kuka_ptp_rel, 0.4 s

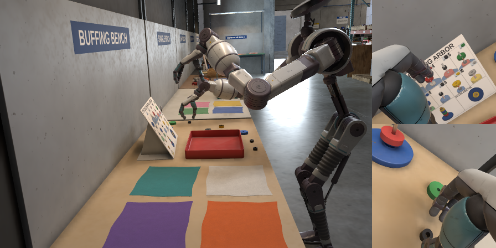R joints 56 35 -25 86 32 -71 18, 840 -341 53, -1 -1 -100, 100 0 -1, 43, tips 21 27 153, 30 90 154, 6 89 154. L joints 85 32 -39 106 42 -104 42, 776 150 376, 0 0 -100, -100 0 0, 119, tips 22 14 152, 30 -130 154, 6 -130 154. Torso joints 488. Base. Camera 614 2005 586, 10 -96 -24, -99 -9 -5

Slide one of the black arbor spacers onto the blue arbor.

R: PTP_REL {A1 -0.61, A2 0.01, A3 0.04, A4 -0.29, A5 -0.12, A6 0.81, A7 -0.12}
R: GRIP(42.8)
